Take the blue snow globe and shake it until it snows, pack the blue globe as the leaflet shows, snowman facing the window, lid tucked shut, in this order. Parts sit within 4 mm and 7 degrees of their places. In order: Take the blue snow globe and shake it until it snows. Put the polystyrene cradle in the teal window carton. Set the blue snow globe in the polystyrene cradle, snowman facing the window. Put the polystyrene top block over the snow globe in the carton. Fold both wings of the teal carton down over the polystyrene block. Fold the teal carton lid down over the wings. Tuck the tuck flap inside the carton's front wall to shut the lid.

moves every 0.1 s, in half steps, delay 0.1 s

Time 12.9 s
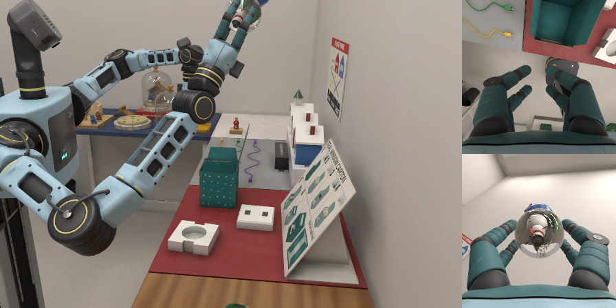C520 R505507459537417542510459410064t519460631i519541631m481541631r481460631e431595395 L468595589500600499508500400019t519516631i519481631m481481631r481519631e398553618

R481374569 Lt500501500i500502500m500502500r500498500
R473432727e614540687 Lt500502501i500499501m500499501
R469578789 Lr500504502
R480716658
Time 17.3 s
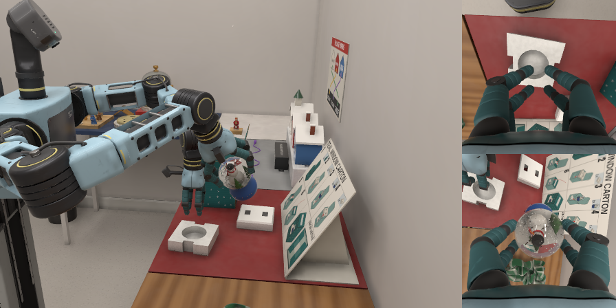C520 R498599458526592530595470509064t519460631i519541631m481541631r481460631e429566390 L477644505499600501516499599015t519516631i519484631m481484631r481516631e441570569

R423516415e507482511 L499528497
R469500468476500519500
hold
hold
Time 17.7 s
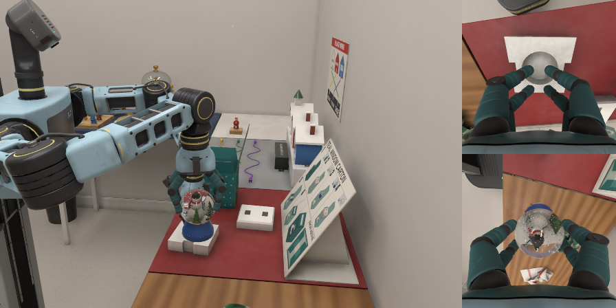C520 R484604443501600501599499513064t519460631i519541631m481541631r481460631e429564391 L477649504500600501522499597015t519516631i519484631m481484631r481516631e441572568

hold
hold
hold
R498496506 L495498502
R497496508 L494496504
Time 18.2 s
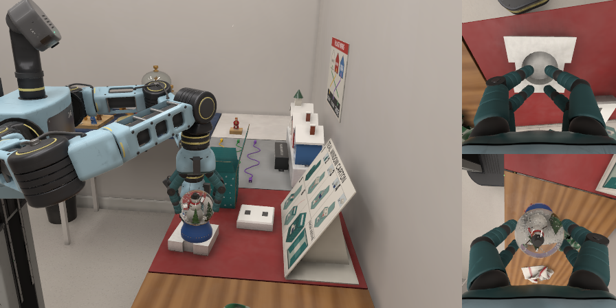C520 R484604443500600500599500513064t519460631i519541631m481541631r481460631e429564391 L477649504500600500522499598015t519516631i519484631m481484631r481516631e441572568

hold
L497498503
hold
hold
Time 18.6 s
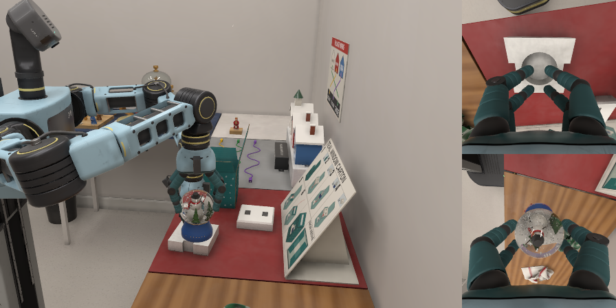C520 R484604443500600500599500513064t519460631i519541631m481541631r481460631e430564392 L477649504500600500522500598015t519516631i519484631m481484631r481516631e441572569

L497524501
L499546502
L499560502
L499556502
L497538503
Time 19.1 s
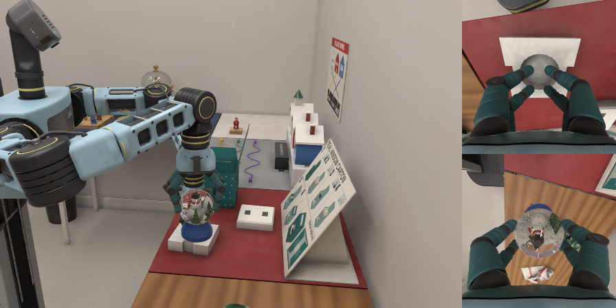C520 R484604443500600500599500513064t519460631i519541631m481541631r481460631e430564392 L477655504500600500522500598015t519516631i519484631m481484631r481516631e442575568

hold
L497506503
hold
hold
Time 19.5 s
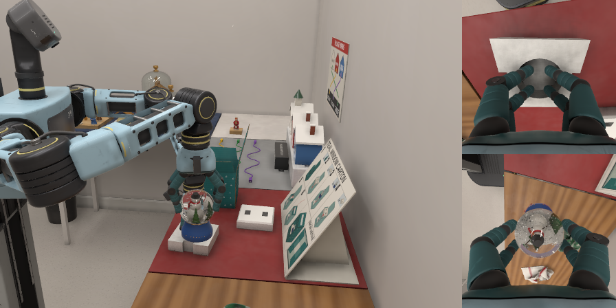C520 R484604443500600500599500513064t519460631i519541631m481541631r481460631e430564392 L477660504500600500522499598015t519516631i519484631m481484631r481516631e442578567

hold
Lt500509500i500491500m500491500r500509500
hold
Lt500507500
hold
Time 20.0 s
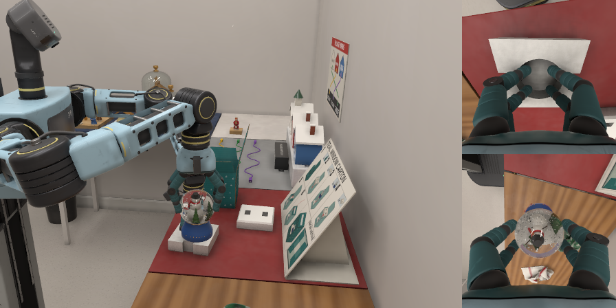C520 R484604443500600500599500513064t519460631i519541631m481541631r481460631e430564392 L477660504500600500522500598025t519521631i519480631m481480631r481521631e442578567

Lt500504500i500495501m500494501r500504500
Li500494501m500493501r500505500
Lt500504500
Lt500505501i500493501m500492501r500506501
L497500501i500492501m500492501r500507501
Lt501506502m500491502r500507502
L497484501i500491502m500490502r500508502
L497458501
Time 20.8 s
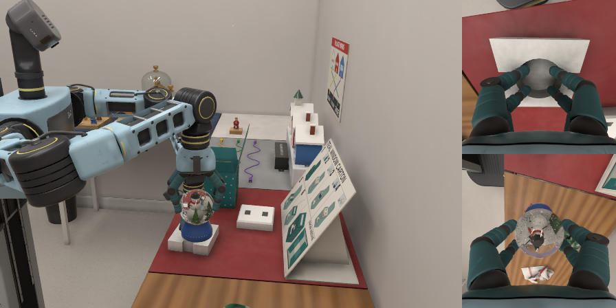C520 R484604443500600500599500513064t519460631i519541631m481541631r481460631e430564392 L477659504500600500522499598028t518523631i519478630m481479630r481522630e442578567

L497418501t501506501i500491502m500489502r500508502e497456509
L497378501e496440511
L497352501i500491501r500508501e491428514
L497336501m500489501r500509501e490428509
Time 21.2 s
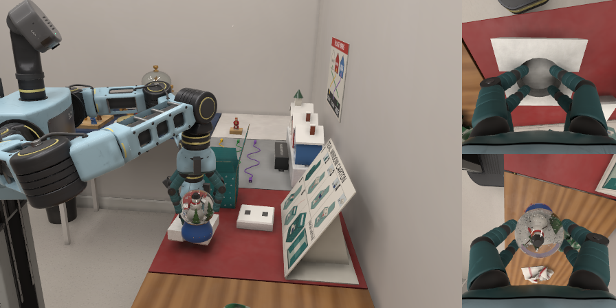C520 R484604443500600500599500513064t519460631i519541631m481541631r481460631e430564392 L477643504501600500522500598031t519523631i519477631m481477631r481523631e441569570

L497334503t501507500e487430506
L497332503i500491501m500488501e485430501
L500342523r500510501e482436511
L508360556499498502500i500490501e477446530
